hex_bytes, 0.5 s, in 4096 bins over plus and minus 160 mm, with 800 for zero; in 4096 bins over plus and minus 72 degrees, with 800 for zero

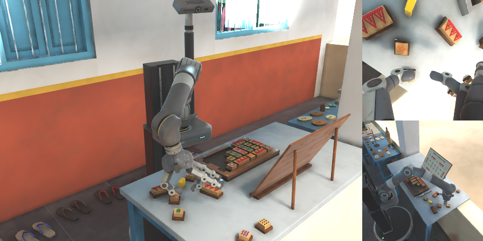R 6 693 1056, 24 97 1, 97 -24 -2, 33, tips 0 -29 157, 30 124 157, 0 27 160, -30 125 157. Base. Camera 1652, -1 36 93, 100 2 0

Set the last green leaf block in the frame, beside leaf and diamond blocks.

5C06608B38087E0896C8D800800800800800800800800800800800800800800800
